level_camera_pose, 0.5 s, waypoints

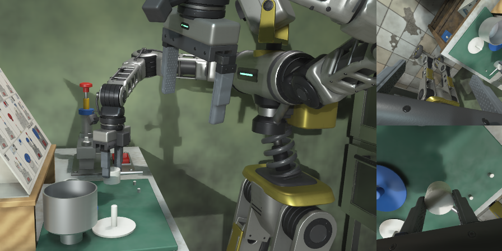R -198 326 987, -1 100 0, 41 0 91, 45. L 7 66 543, -7 97 25, -59 -24 77, 110. Base. Camera 416, 1 19 98, 100 -4 0
R450582497499600500541500591045 L502516386493597525441476577110 B500500500

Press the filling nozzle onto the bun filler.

R442572523499600500541500591034 L502516386493597524441476577110
